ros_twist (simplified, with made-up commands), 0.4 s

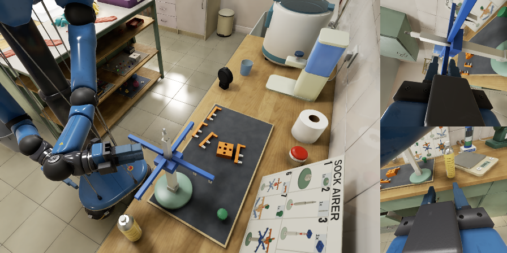R 555 -128 1153, 92 30 -26, 32 -95 0, 45. L 694 52 1293, 46 89 -5, 3 -7 -100, 28. Base. Camera 1063 -72 1832, -48 44 -76, 68 73 0

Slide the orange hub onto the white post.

right_twist: {linear: {x: 0.000, y: 0.000, z: 0.000}, angular: {x: 0.00, y: 0.00, z: 0.00}}
right_gripper: {position: 0.045}
left_twist: {linear: {x: 0.007, y: 0.106, z: 0.167}, angular: {x: -0.82, y: -0.33, z: 0.12}}
left_gripper: {position: 0.068}
cmd_vel: {linear: {x: 0.000, y: 0.000}, angular: {z: 0.000}}
